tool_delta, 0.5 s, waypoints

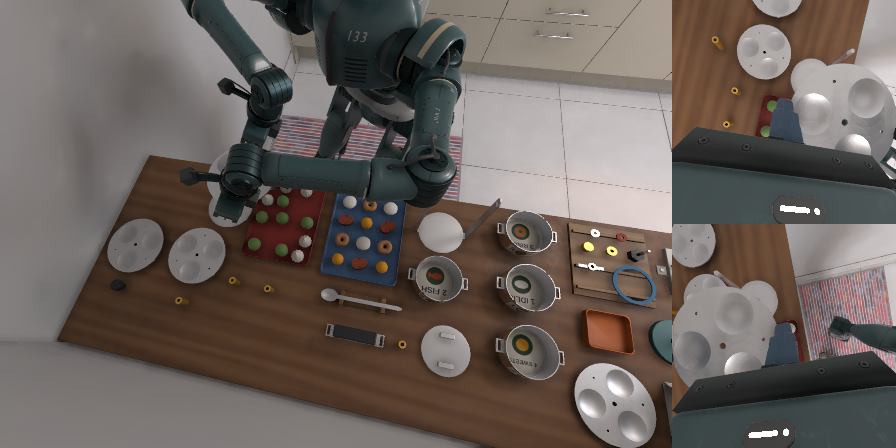R -243 604 466, -47 87 11, 20 -2 98, 0. L -277 602 290, -50 87 7, 18 2 98, 0. Base. Camera 833, -5 93 37, 100 6 0

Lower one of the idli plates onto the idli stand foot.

R520494511503500501500 L520510514497500500500 B500500500
